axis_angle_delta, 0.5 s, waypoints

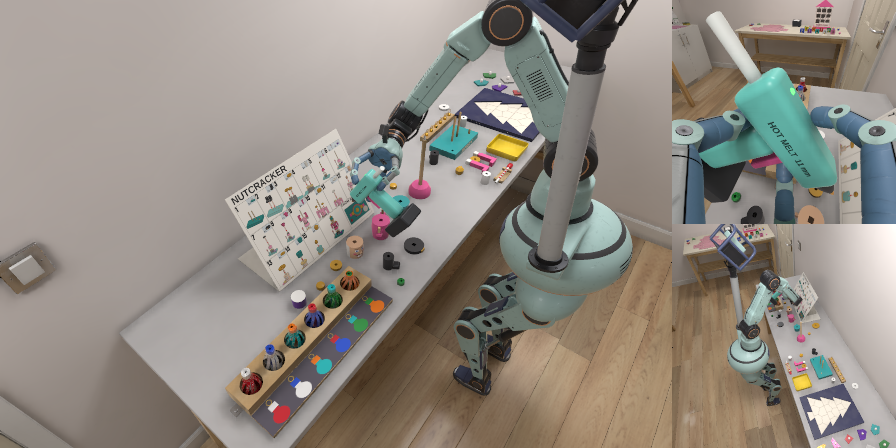R 323 378 281, -22 95 -24, 87 8 -48, 59, tips 0 -37 146, 31 18 146, -34 20 147. Base. Camera -180 1039 970, 49 -52 -70, -76 -64 -6

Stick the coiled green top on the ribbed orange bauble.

position: -6.3 10.2 -6.3; rotation: 0.28 0.85 0.44 14.9; gripper: 4.4; thumb: 0.0 0.6 -0.1; index: -0.5 -0.3 -0.1; middle: 0.7 -0.7 -0.3
base: 0.0 0.0 0.0
